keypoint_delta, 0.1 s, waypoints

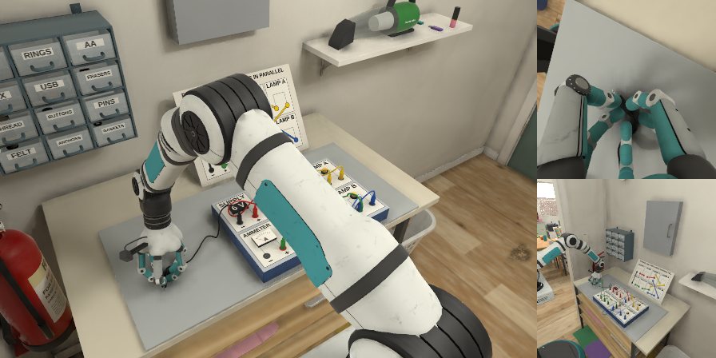R -242 795 590, 2 96 -29, -8 29 95, 36, tips 0 -26 133, 12 -4 141, 15 21 132, -16 21 132, -10 -3 140. Base. Camera 811, 1 63 77, 100 -1 0

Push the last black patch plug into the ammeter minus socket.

R501468500501498495501501504t500500500i491503495m500500500r500500501l510503493 B500500500
